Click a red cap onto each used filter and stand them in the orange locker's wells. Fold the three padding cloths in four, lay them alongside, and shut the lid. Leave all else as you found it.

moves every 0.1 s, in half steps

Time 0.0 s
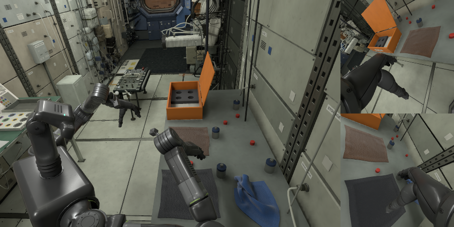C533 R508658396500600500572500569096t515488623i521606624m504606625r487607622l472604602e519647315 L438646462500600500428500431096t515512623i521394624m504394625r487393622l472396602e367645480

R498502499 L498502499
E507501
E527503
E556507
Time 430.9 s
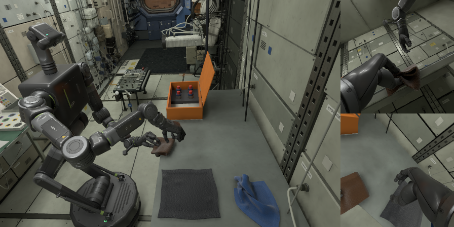C533 R494661437500600500598500520042t515518624i524575625m507575625r490540566l479539560e410624382 L469696468589521460481598508008t513471626i520449626m503448627r489457556l478458551e367685538

L502504502500498500500
hold
hold
L500494504502502504500
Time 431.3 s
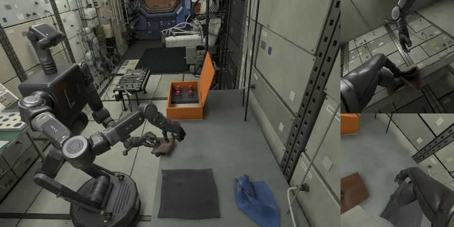C533 R494661437500600500598500520042t515518624i524575625m507575625r490540566l478539560e410624382 L469696468590521461481598508008t514471626i521449626m506448627r489457556l478458551e367685538

L498480506502504506500
L495466514502504508500m499515492
L495452522505504510500
L494452528507506516500
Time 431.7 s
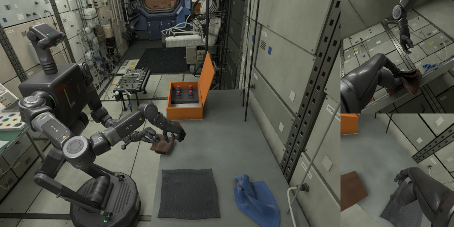C533 R494661437500600500598500520042t515518624i524575625m507575625r490540566l478539560e410624382 L468689471587528459475596512007t514471626i520450625m506449627r489457556l478458551e363686542

L496456530511508519500
L496458534513508523500i499514494
L499454540514510525500
L499456544514510525500
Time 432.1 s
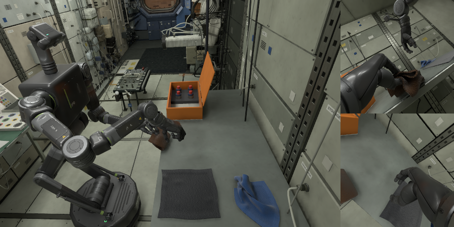C533 R494660437500600500598500520042t515518624i524575625m507575625r490540566l478539560e410624382 L468680478578545457461589522007t514473626i520452625m506450626r489457556l478458551e356686546

L499456546516510525500
L499456546516508527500
L501456546516508527500
L505454548516506527500e543498511
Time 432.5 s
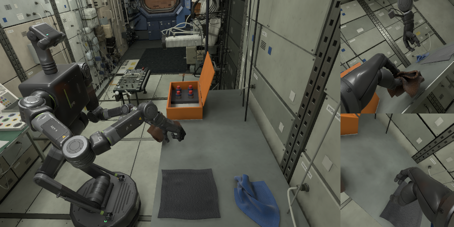C533 R494660437500600500598500520042t515518624i524575625m507575625r490540566l479539560e410624382 L468670487566563459448578534006t514474626i520453624m506451625r489457556l478458551e356686544

L511454547516506527500t504466488e569492542
L517456549516502529500e588484559
L519456549518500529500e603472570
L521454549518498527500e609462569
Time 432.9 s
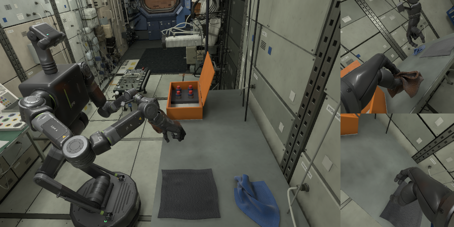C533 R494660437500600500598500520042t515518624i524575625m507575625r490540566l478539560e410624382 L470661496552578466435562543006t514474626i520453624m506452625r489457556l478458551e372683554

L523452549518500527500
L523456547518500527500
L523454549518500527500
L523452549518496527500
